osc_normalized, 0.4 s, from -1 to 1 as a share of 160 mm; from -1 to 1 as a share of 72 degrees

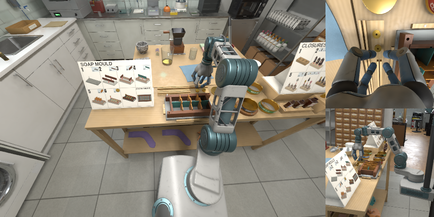R 647 7 91, 0 0 -100, -83 56 0, 33, tips 0 -26 157, 26 0 158, 0 26 157, -26 0 158. Base. Camera 14 174 605, 59 9 -80, 15 -99 0

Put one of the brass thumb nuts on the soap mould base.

[0.019, 0.003, -0.080, 0.000, 0.000, 0.000, 0.59, 0.000, 0.000, 0.000, 0.000, 0.000, 0.000, 0.000, 0.000, 0.000, 0.000, 0.000, 0.000, 0.000, 0.000, 0.000]
